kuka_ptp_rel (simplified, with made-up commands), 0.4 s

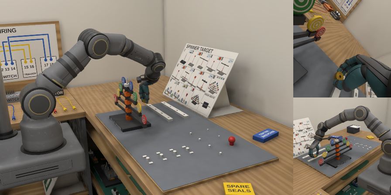R joints -2 44 18 74 29 56 -91, 532 219 59, 1 0 -100, 2 100 0, 19, tips 13 23 104, 20 54 105, 5 55 105. Torso joints 492. Base. Camera -5 -1045 487, 38 88 -29, 91 -41 -4

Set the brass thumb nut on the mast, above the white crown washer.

PTP_REL {A1 2.66, A2 -17.52, A3 -1.09, A4 13.07, A5 3.08, A6 -2.86, A7 10.59}
GRIP(4.0)
SET_thumb({thumb_x 0.5, thumb_y 2.3, thumb_z -0.1})
SET_middle({middle_x 0.3, middle_y -1.4, middle_z 0.2})
